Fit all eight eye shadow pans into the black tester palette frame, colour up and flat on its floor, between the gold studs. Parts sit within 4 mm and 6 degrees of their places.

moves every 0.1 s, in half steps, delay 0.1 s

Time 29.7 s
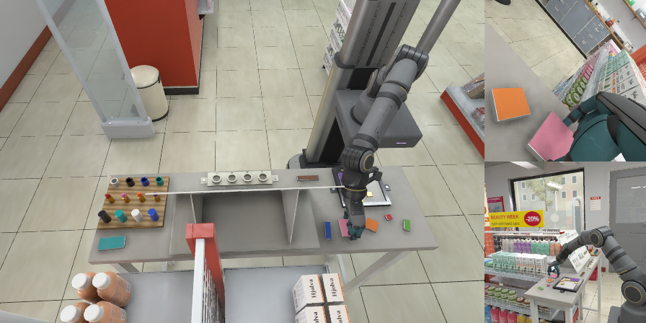C553 R578687335499600500505500400034t513507605i512570605m505537562e612612423

R512454514m500500497
R523444532
R540454561m500500498
R557470583
R569486598
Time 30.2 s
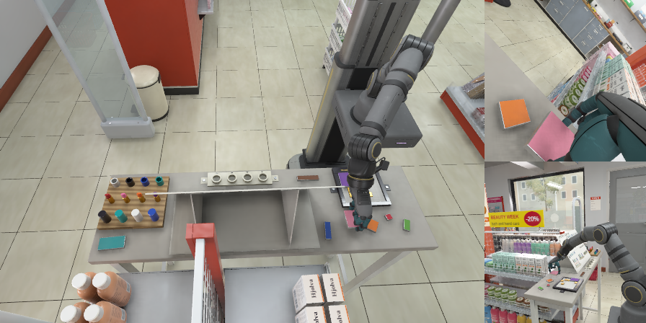C553 R581678340499600500505500400033t513507605i513569606m505537557e616606429

R573494604501498498500
R574500605
R572504602
R561514588
R549524569
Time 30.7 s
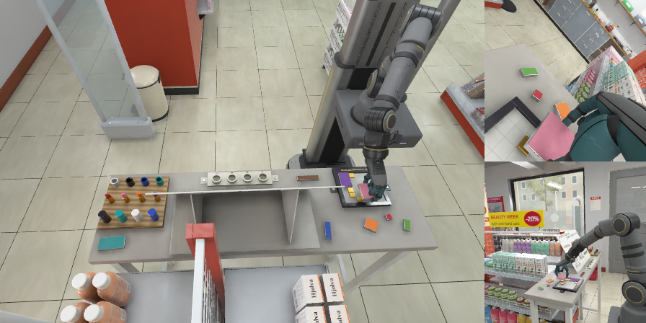C553 R597677362499600500505500400033t513507605i513569606m505537557e625596451

R530532544
R514530523
R505522508
hold
Rt501505500
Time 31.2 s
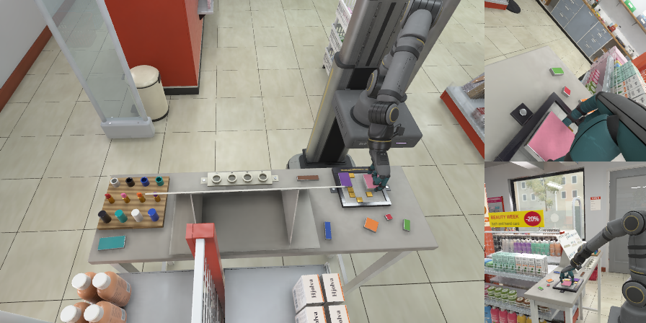C553 R603682372500600500505500400033t513507605i513569606m505537557e627595459

R498500499
hold
hold
R498502499
R498504496
